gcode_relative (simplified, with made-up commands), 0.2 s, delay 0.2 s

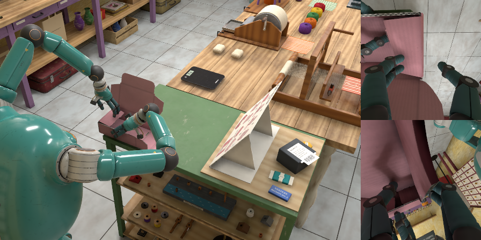R 435 3 890, -35 66 -66, -93 -14 35, 43, tips 0 -58 148, 12 0 142, -12 3 142. L 514 111 932, 18 -3 -98, -2 100 -3, 70, tips 0 44 146, 12 -42 148, -12 -43 147. Base. Camera -493 -967 2057, 65 42 -63, 56 -83 2

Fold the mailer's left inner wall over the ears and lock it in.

T1 G91 G1 X0.0 Y0.0 Z0.0 A0.0 B0.0 C0.0 S40.8
T1 M100 (middle) 0.0 -3.9 -0.9
T2 G91 G1 X-2.9 Y14.0 Z2.8 A-3.3 B-2.3 C-6.5 S85.8
T2 M100 (index) 0.0 1.1 -0.5
